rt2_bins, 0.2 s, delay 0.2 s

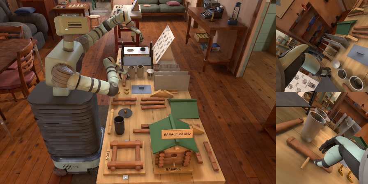R 425 174 42, 4 19 -98, 100 -1 4, 31, tips 12 18 105, 18 61 105, 3 61 105. L 531 231 330, 0 0 -100, -96 26 0, 33, tips 13 -17 105, 18 -62 105, 4 -62 105. Base. Camera 515 -1144 836, 1 82 -58, 100 -2 0

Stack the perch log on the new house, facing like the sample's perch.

0 128 128 121 128 128 128 158 128 128 128 128 128 128 128 128 128 128 128 128 128 128 128 149 128 128 128 128 128 128 128 128 128 128 128 128
